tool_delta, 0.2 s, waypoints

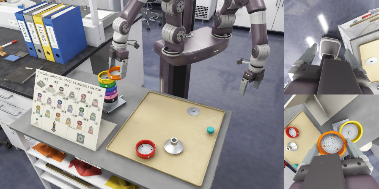R -148 621 971, -18 97 -14, -61 0 80, 90. L 538 770 989, 0 100 0, -87 0 -49, 94. Base. Camera 877, -2 62 78, 100 4 0

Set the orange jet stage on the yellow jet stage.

R521572500496500511491 L500500499500500500500 B500500501
